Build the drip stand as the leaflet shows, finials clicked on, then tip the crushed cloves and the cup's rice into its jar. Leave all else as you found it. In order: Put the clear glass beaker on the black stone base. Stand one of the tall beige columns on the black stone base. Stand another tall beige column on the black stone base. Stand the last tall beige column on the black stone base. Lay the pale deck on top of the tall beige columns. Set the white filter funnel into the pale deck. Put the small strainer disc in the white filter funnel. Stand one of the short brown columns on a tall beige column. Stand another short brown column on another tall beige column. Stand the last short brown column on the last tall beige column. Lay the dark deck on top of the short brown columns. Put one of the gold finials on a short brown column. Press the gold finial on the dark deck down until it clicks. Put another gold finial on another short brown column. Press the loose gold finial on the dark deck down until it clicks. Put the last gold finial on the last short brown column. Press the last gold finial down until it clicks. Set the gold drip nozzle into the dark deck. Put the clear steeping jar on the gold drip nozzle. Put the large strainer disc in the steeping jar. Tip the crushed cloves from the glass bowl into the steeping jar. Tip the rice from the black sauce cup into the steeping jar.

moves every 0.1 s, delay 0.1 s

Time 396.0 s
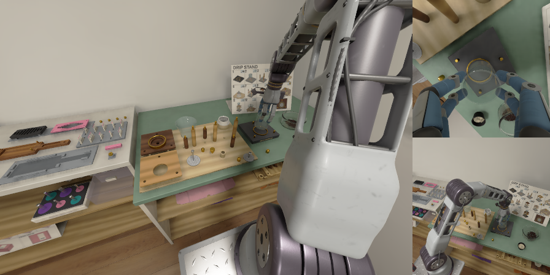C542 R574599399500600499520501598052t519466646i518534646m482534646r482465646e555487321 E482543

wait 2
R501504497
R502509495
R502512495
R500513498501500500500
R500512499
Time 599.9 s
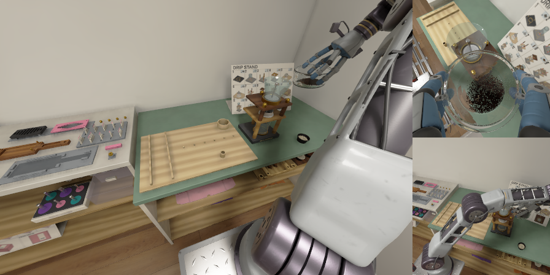C542 R607545398448584513524500597121t519431647i518568647m482563647r482437647e582493315 E482543

R487477488499497498500
R489483490
R491490492500498499500
R495499495i501430494m501432489r501566490
R498504498i501430494m501432489r501566490
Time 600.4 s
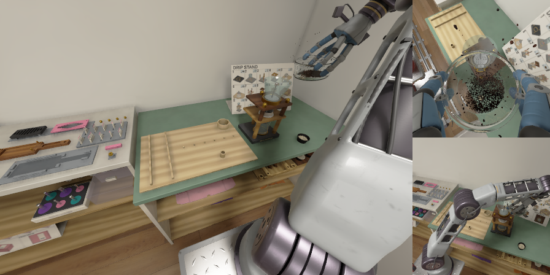C542 R601536392450586510520500598121t519431647i518568647m482563647r482437647e576487310 E482543

R500504499i501430494m501432489r501566490
Ri501430494m501432489r501566490
R501500500i501430494m501432489r501566490
Ri501430494m501432489r501566490
Ri501430494m501432489r501566490
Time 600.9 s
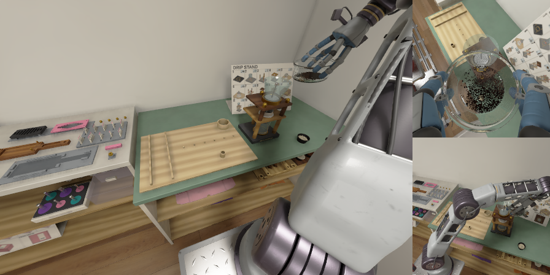C542 R600538392450586510520500598121t519431647i518568647m482563647r482437647e576486309 E482543

Ri502430494m501432489r501566490
Ri502430494m501432489r501566490
Ri502430494m502432489r502566490
R500498501499501496500i502430494m502432489r502566490
R499496501498501492500i502430494m502432489r502566490
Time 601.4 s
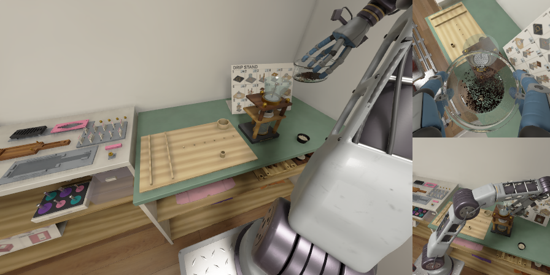C542 R600538392450586510520500598121t519431647i518568647m482563647r482437647e576486309 E482543

R498496501497500488500i502430494m502432489r502566490
R497500501496500484500i502430494m502432489r502566490
R496502501496500481500i502430494m502432489r502566490
R495500501496500480500i502430494m502432489r502565490
R494498501496499480500i502430494m502432489r502565490
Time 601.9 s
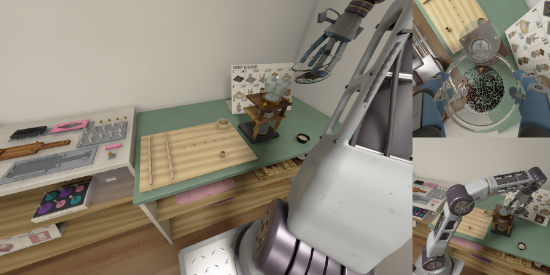C542 R600538392475597505521501598121t519431647i518568647m482563647r482437647e569483308 E482543

R493496502496499480500t498545502i502430494m502432489r502565491
R492496502496500480500i502430494m502432489r502565491
R491495502496500481500i502430494m502432489r502565491
R490495502496500481500i502430494m502432489r502565491
R490495502496500480500i502430494m502432489r502565491
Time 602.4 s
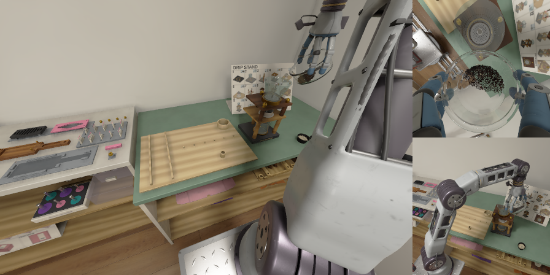C542 R597537393510599497521500598121t518431647i518568647m482563647r482436647e558479306 E482543

R490496503496500480500i502430494m502432489r502565491
R489496503496500481500i502429494m502432489r502565491
R488497503496500481500i502429494m502432489r502565491
R487498502496500481500i502429494m502432489r502565491
R487499503495500480500i502429494m502432489r502565491
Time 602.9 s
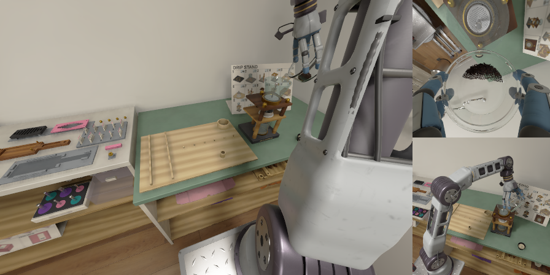C542 R593535394545589491521500598121t518431647i518568647m482563647r482436647e549478307 E482543

R487499503495500480500i502429494m502431489r502565491
R487500503496500481500i502429494m502431489r502565491
R487499502496500481500i502429494m502431489r502565491
R487499503496500481500i502429494m502432489r502565491
R488500503496500482500i502429494m502432489r502565491
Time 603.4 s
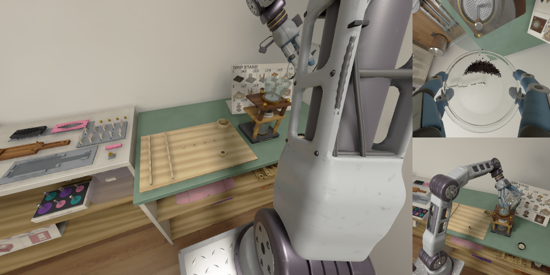C542 R587534395573567484521500598121t518430647i518568647m482563647r482436647e541480310 E482543

R490500502496500485500i502429494m502431489r502565491
R491500502497500487500i502429494m502431489r502565491
R491501502497500487500i502429494m502431489r502565491
R491502502497500487500i502429494m502431489r502565491
R492502502497500487500i502429494m502431489r502565491
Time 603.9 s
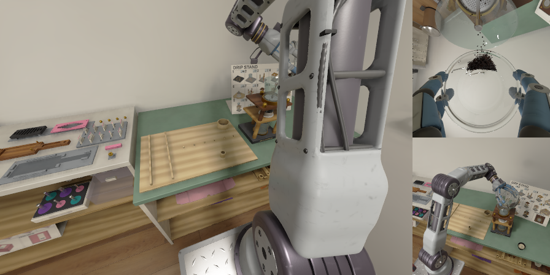C542 R582534396588544481521500598121t518430647i518568647m482563647r482436647e536483316 E482543

R492502502497500487500i502429494m502431489r502565491
R492503501497500488500i502429494m502431489r502565491
R492503501497500488500i502429494m502431489r502565491
R493503502498500488500i502429494m502431489r502565491
R494503501498500490500i502429494m502431489r502565491
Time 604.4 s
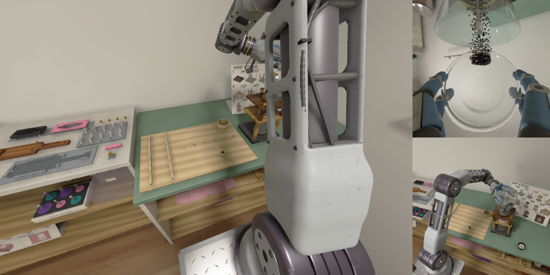C542 R578535397595522479521501598121t518430647i518568647m482563647r482436647e532487322 E482543

R497502500498500493500i502429494m502431489r502565491
R498500500i502429494m502431489r502565491
Ri502429494m502431489r502565491
R500499500i502429494m502431489r502565491
Ri502429494m502431489r502565491
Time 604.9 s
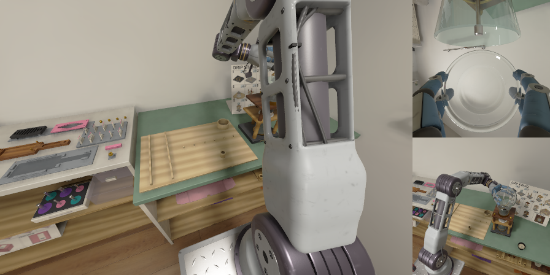C542 R577535397597514479521501598121t518430647i518568647m482563647r482436647e530489324 E482543

Rt499545502i502429494m502431489r502565491
Ri502429494m502431489r502565491
Ri502428494m502431489r502565491
Ri502428493m502431489r502565491
R500495500501500502500i502428493m502431489r502565491
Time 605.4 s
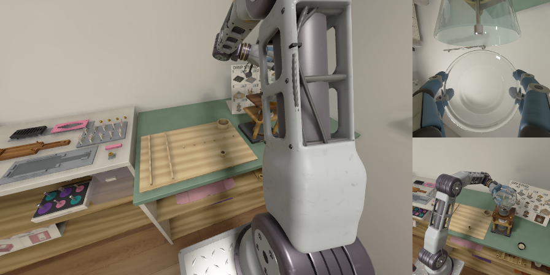C542 R577535397597514479521501598121t519430647i518568647m482563647r482436647e530489324 E482543

R500488500501500504500i502428493m502431489r502565491
R502480501503500508500i502428493m502431489r502565491
R506475502505500513500i502428493m502431489r502565491
R512478504506501517500i502428493m502431489r502565491
R518489507505501519500i502428493m502431489r502565491
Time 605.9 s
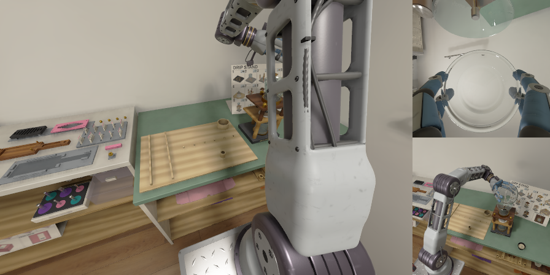C542 R578527398593530480521499598121t519430647i518567647m482563647r482436647e532486320 E482543

R524502510505501518500i502428493m502431489r502565491
R529510511506501518500i502428493m502431489r502565491
R532517513506501518500i502428493m502431489r502565491
R534519512506501518500i502428493m502431489r502565491
R534521513506500518500i502428493m502432489r502565491
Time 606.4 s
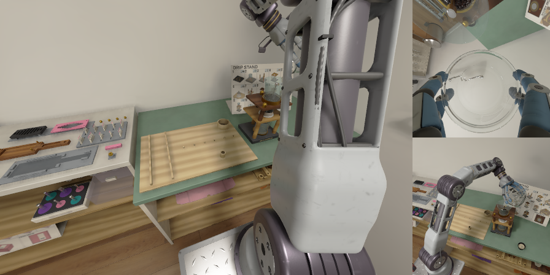C542 R592532404577561483524497597121t519430647i518567647m482563647r482436647e540485320 E482543

R534520513506500518500i502428493m502432489r502565491
R534520513506501518500i502428493m502431489r502565491
R535521512506501518500i502428493m502431489r502565491
R534521512506501519500i502428493m502431489r502564491
R533522512506501519500i502428493m502432489r502564491
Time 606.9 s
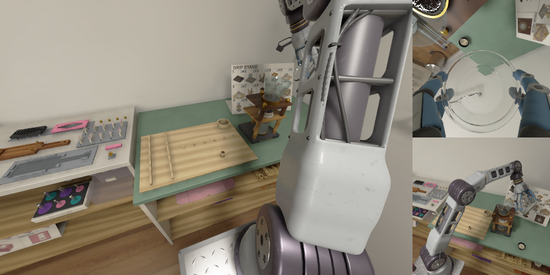C542 R609544411552585490527495596121t519430647i518567647m482563647r482436647e554490325 E482543

R531523511506500518500i502428493m502431489r502564491
R528525509506500518500i502428493m502431489r502564491
R525527508506501518500i502428493m502431489r502564491
R522529508506501518500i502428493m502431489r502564491
R518531506506501518500i502428493m502431489r502564491
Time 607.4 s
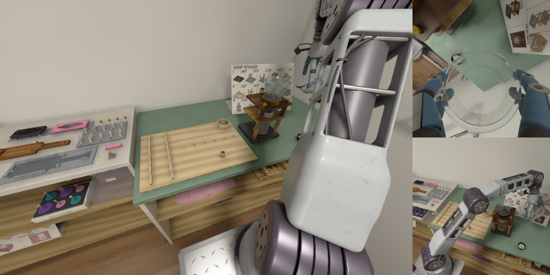C542 R623558417520598499530495595121t519430647i518567647m482563647r482436647e570499331 E482543

R515534504506501518500i502428493m502431489r502564491
R512536502506501518500i502428493m502431489r502564491
R509538501506501519500t498544502i502428493m502431489r502564491
R506539500506501519500i502428493m502431489r502564491
R504541500506501519500i502428493m502431489r502564491
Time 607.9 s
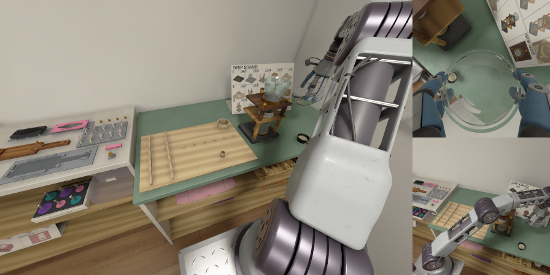C542 R629577419486599510534496594121t518430647i518567647m482563647r482436647e585510333 E482543

R503542499505501518500i502428493m502431489r502564491
R502543499505501518500i502428493m502431489r502564491
R502541499506500518500i502428493m502431489r502564491
R502540498506500518500i502428493m502432489r502564491
R502535499505501516500i502428493m502431489r502564491
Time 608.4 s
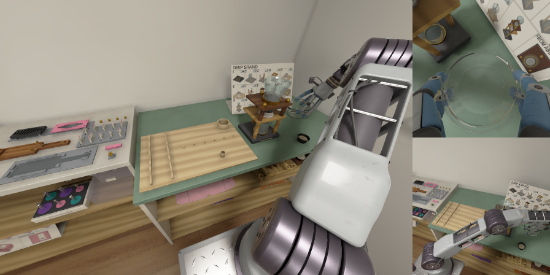C542 R629599419455587519536498593121t518430647i518567647m482563647r482436647e598524335 E482543

R501530499504501513500i502428493m502431489r502564492
R501524499503501510500i502428493m502431489r502564492
R501520499502500508500i502428493m502431489r502564492
R500515500502500505500i502428493m502432489r502565491
R501511500t499545502i502428493m502432489r502565491
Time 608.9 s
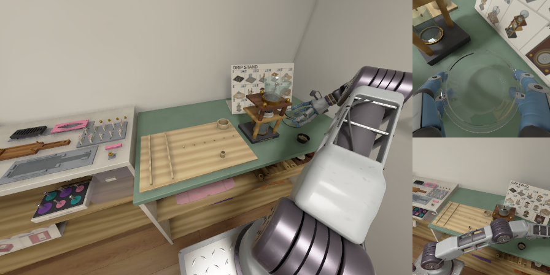C542 R629613419438575525537500593121t518430646i518567647m482563647r482436647e607538336 E482543

R500507500i502428493m502432489r502565491
R500505500i502428493m502432489r502565491
R500503500i502428493m502432489r502565491
Ri502428493m502432489r502565491
Ri502428493m502432489r502564491
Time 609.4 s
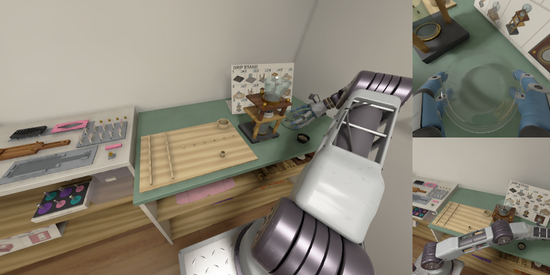C542 R629616419438574525537499593121t518430646i518567647m482563647r482436647e608541336 E482543

Ri502428493m502432489r502564491
Ri502428493m502432489r502564491
Ri502428493m502432489r502564491
R500500499t499540503i502434496m502437492r502559494
Rt499518503i501470504m501471502r501527502
Rt500499500i500500501m500500501r500500501
Rm500501500r500499500
Ri500500501m500501500
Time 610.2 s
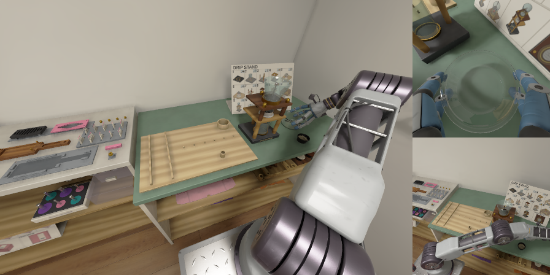C542 R629616419438574525537499593125t518428646i518569647m482564647r482434647e608541336 E482543

Rt500501501i500499501m500501500r500501501
Rt500500501i500500501r500500501
Rt500496500i500504499m500506500r500495500
Rt500493498i500509496m500512498r500489498
Rt500491495i500513492m500514495r500487495
Rm500511495r500490495
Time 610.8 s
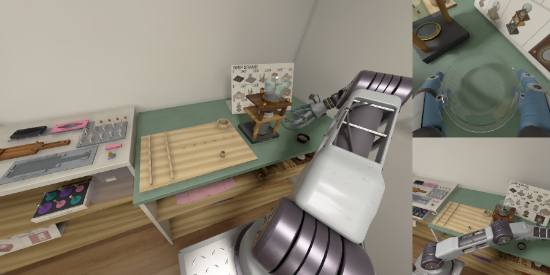C542 R629616419438574525537499593126t518423646i518574647m482571647r482428647e608541336 E482543

Ri500506496
Rt500499499i500501500
hold
hold
hold
hold
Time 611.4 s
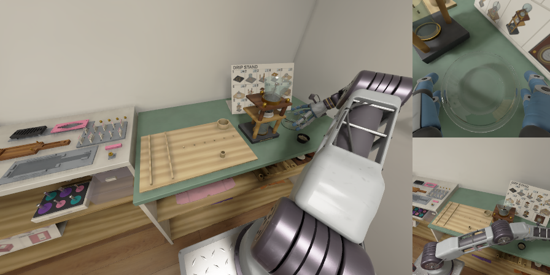C542 R629616419438574525537499593126t518417641i518583642m482582642r482418642e608541336 E482543

hold
R500495500
R500488500
R500479501
R500475501
R500477500
R500484500
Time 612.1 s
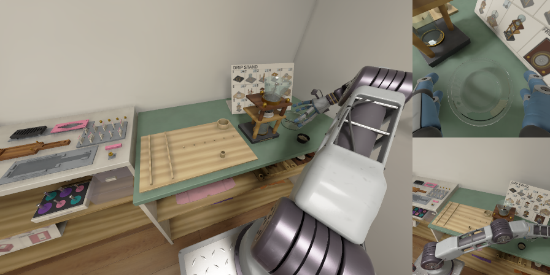C542 R629609419438574525537499593126t518417641i518583642m482582642r482418642e607538335 E482543

R500493500
hold
hold
hold
R500495499t500505503i500495502m500495502r500504502
R500490495500500501500t500509505i500492504m500492504r500507504
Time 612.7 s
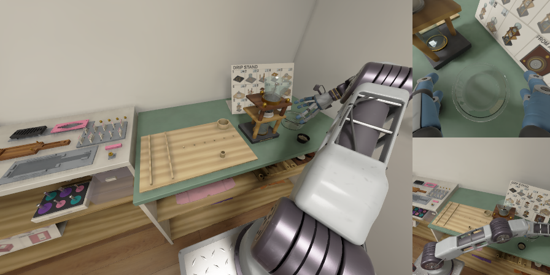C542 R629604419438574525537499593126t518417641i518583642m482582642r482418642e607536335 E482543

R499489483501500503500t500511505i500489505m500489505r500510505
R498493469502500506500t500510503i500490504m500490503r500511504
R497498457503500508500t500507501i500491502m500490502r500511502
R496502451503500509500i500491500m500490500r500510500
R496502451503500509500t500503500i500490500m500490500r500510500
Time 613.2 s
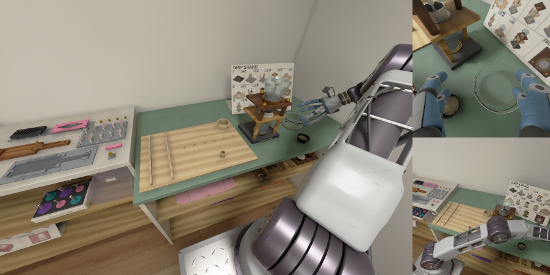C542 R628601405431567528538500593122t518431647i518569647m482568647r482432647e607525328 E482543

R496503454503500508500t500504500i500490500m500490500r500510500
R497506462502500507500t500507500i500489500m500489500r500511500
R498509472501499505500t500509500i500489500m500489500r500511500
R499512485500499503500t500510500i500488500m500489500r500511500
R500513494t500509500i500495500m500496500r500504500
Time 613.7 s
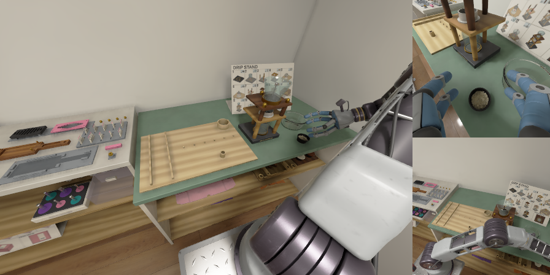C542 R627604385424557531538500593096t518441647i518553647m482552647r482448647e611517317 E482543

R500512499t500508500i500495500m500496500r500505500
R500509500500500500500t500508500i500496500m500497500r500504500
Rt500501500i500498500m500498500r500502500
R500502500t500508500i500482499m500482499r500517499
Rt500499500i500499500m500499500r500501500
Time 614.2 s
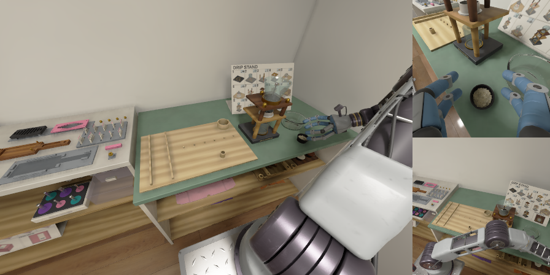C542 R626608384424557531538500593080t518450647i518546647m482546647r482454647e613520317 E482543

Rt500503500
Rt500501500i500507500
hold
R500501500
R500504501
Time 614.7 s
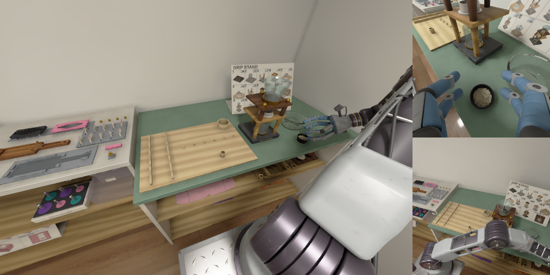C542 R627608384424557531538500593074t518454647i518545646m482545647r482456647e613520317 E482543

R499508501
R498515501501500500500
R498521501
R499521501
R500516500
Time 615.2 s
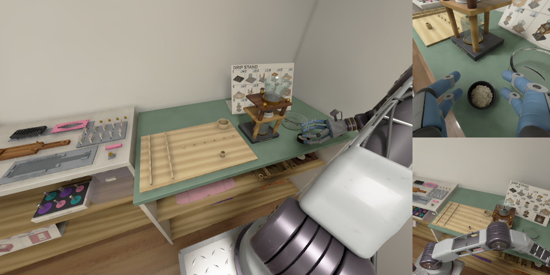C542 R626615385424556531538500593074t518455647i518545646m482545647r482455647e614523318 E482543

R500509500
R500505500
hold
hold
hold
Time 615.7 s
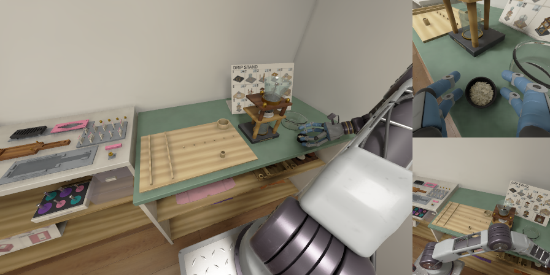C542 R626619385424556531538500593074t518455647i518545646m482545647r482455647e615526319 E482543

Rt500508500i500493500m500488500r500512500
hold
Rm500489500r500511500
Rm500490500r500510500
Rm500490500r500509500
Rm500491499r500508499
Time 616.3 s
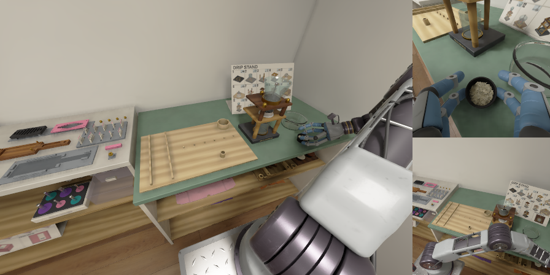C542 R626619385424556531538500593060t518462647i518538646m482533647r482467647e615526319 E482543

Rm500489499r500511499
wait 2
R500498500
R500495500
R500490500
R500485500
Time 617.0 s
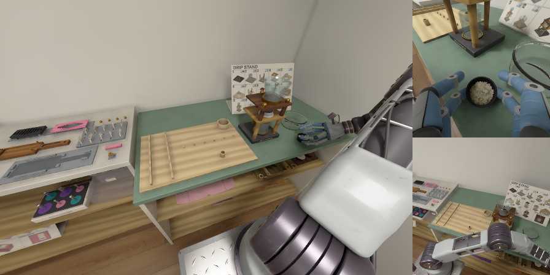C542 R626618385424556531538500593060t518462647i518538646m482531648r482469648e615525319 E482543

R500480500
R500475500
R500470500
R500468500
R499467500
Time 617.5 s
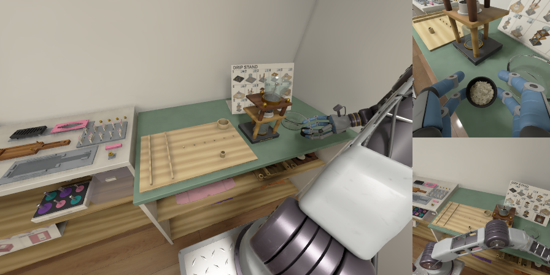C542 R626608385424557531538500593060t518462647i518538646m482531648r482469648e612519317 E482543

R498466501
R496466501
R494467501
R492468501
R491468502
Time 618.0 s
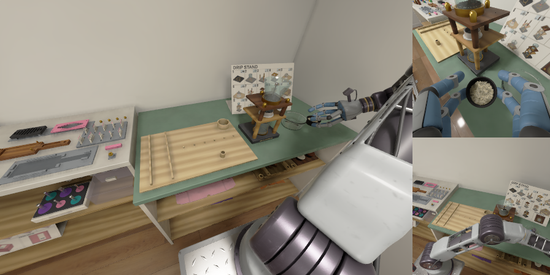C542 R624589385424557531538499593060t518462647i518538646m482531648r482469648e606509313 E482543

R489468502499500499500
R487469503
R485470503
R484471503
R482472503500499499500
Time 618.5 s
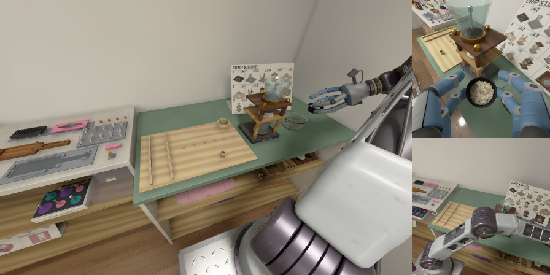C542 R618573386424558531538500593060t518462647i518538646m482531648r482469648e599500310 E482543

R481473504
R479474505499500499500
R478474505499500499500
R478475504
R478475504500500499500
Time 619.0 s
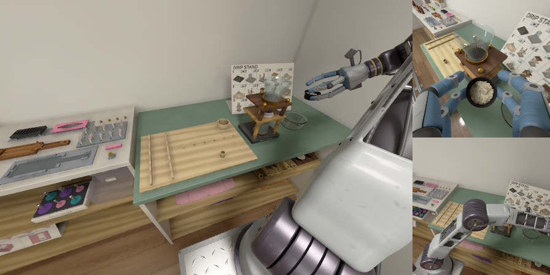C542 R608558388425560530537500593060t518462647i518538646m482531648r482469648e589492308 E482543

R478475505500500498500
R477474505
R477475505499500499500
R478476504499500499500
R478478504
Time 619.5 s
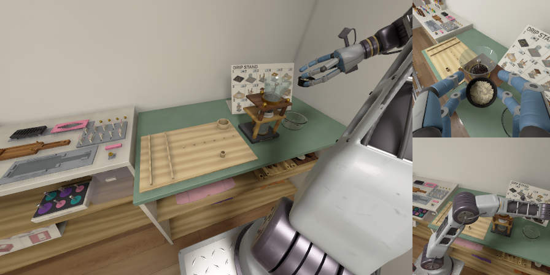C542 R596545390427562529537500593060t518462647i518538646m482531648r482469648e579485304 E482543

R480482504500500499500
R485494504
R491506502
R496511501
R498509500
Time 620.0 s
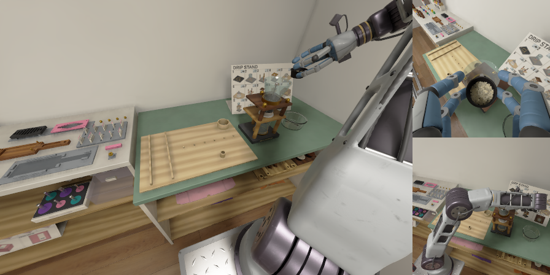C542 R587540392428563529537500593060t518462647i518538646m482531648r482469648e573482302 E482543

R500506500
R500503500
hold
hold
hold
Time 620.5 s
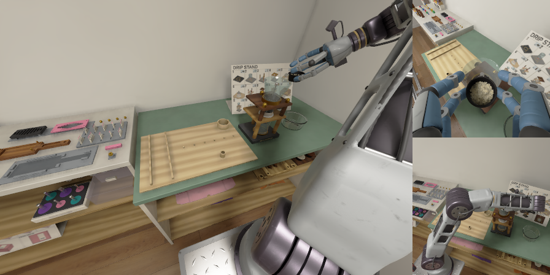C542 R586542392428563529537500593060t518462647i518538646m482531648r482469648e574482302 E482543

R501499501498500496500
R501497502496500491500
R499496502494500487500
R498497501493500484500
R497497502493500482500
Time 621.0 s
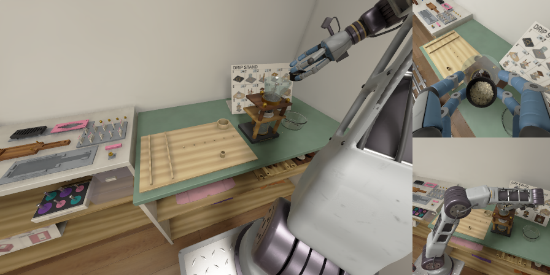C542 R586542393437574524537501593060t518462647i518538646m482531648r482469648e571481302 E482543

R496497502493500482500
R496499502493500482500
R495499501493500482500
R495500502493500482500
R495501502493500482500
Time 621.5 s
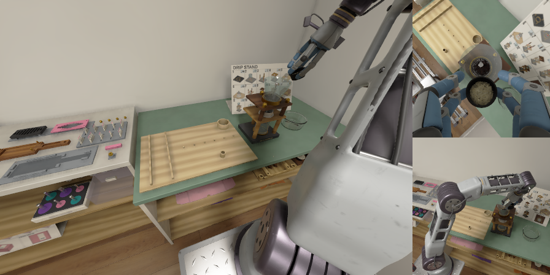C542 R585542393465593514537500593060t518462647i518538646m482531648r482469648e563478302 E482543

R495501503493500482500
R494501502493500482500
R494502503492500482500
R494502502492500482500
R494504503493500482500
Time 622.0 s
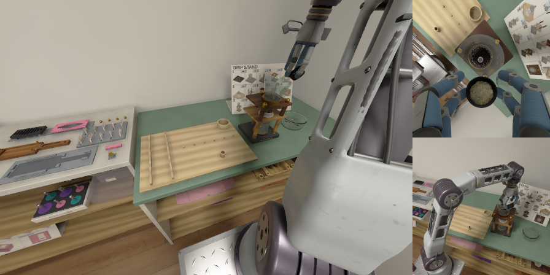C542 R583543394497600500537501593060t518462647i518538646m482531648r482469648e555478304 E482543

R494504502494499483500
R495504502494499485500
R496503501495500487500
R496503502495500488500
R496502502495500489500
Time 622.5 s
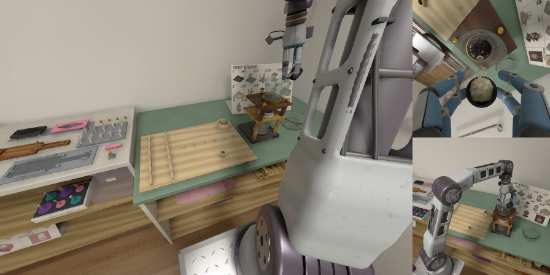C542 R582545395525596490537500593060t518462647i518538646m482531648r482469648e549479308 E482543

R496502502495500489500
R496501501496500488500
R496502502496500488500
R496501501495500489500
R497501502495500489500
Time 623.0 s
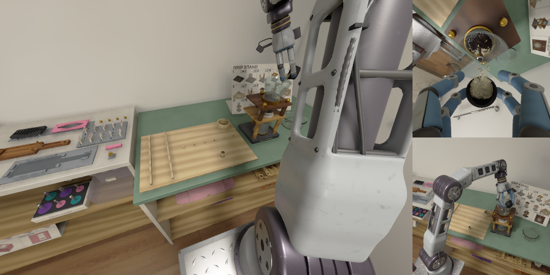C542 R580545395545588482537500593060t518462647i518538646m482531648r482469648e545481312 E482543

R496501501495500488500
R496502502495500488500
R496502501495500489500
R497502502496500489500
R497502501496500488500
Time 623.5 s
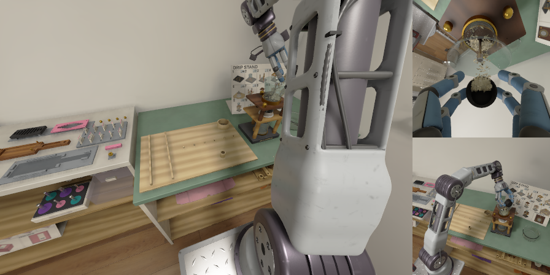C542 R579546396561575475537501593060t518462647i518538646m482531648r482469648e541484317 E482543

R497502501495500488500
R497503501495500488500
R497503502495500489500
R497502501496500489500
R498503501496500490500
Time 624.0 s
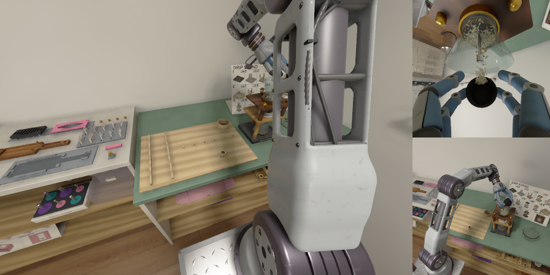C542 R578546396576558469537501593060t518462647i518538646m482531648r482469648e536487323 E482543

R497502501497500491500
R498501501498500495500
R500500500
hold
hold
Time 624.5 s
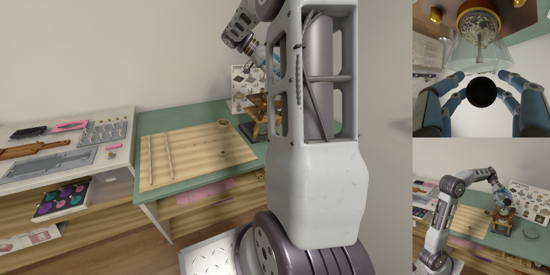C542 R577547396581549468537500593060t518463647i518538646m482531648r482469648e534490326 E482543

hold
hold
hold
R500493500501500502500
R501486499502500505500
